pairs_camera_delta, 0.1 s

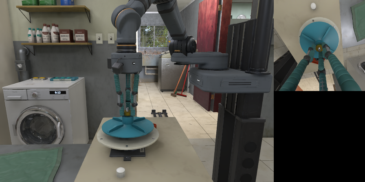R -32 68 658, 1 97 24, -88 11 -45, 27. Camera 350, -1 -98 -22

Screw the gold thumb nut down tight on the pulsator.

position x=+0 y=-1 z=-1 rotation rx=-0.5 ry=+1.0 rz=+0.2 grip=+18
